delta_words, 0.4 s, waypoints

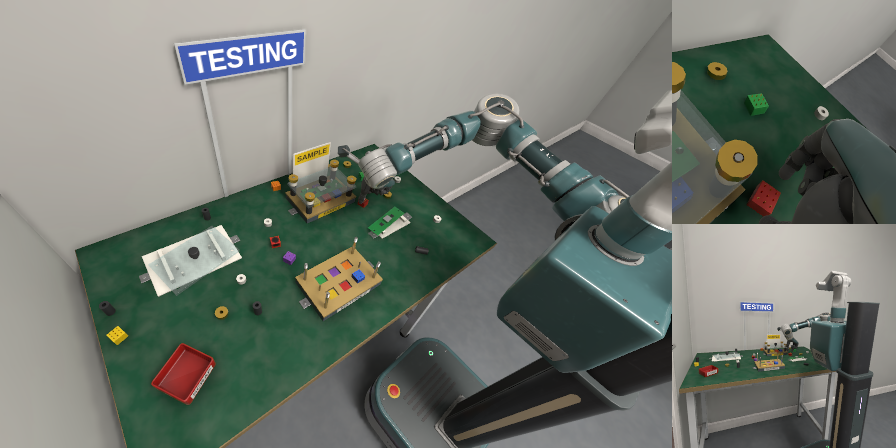R 166 633 687, -14 99 8, 53 0 85, 22, tips 15 21 124, 15 73 125, 6 43 74, -10 40 66, -21 39 60. Base. Camera 1460, 9 75 66, 99 -12 0

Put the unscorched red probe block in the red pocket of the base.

R down 24 away 7 cw 5 tipleft 1 open 1t499500500i500500500m500500500r500500500l500500500
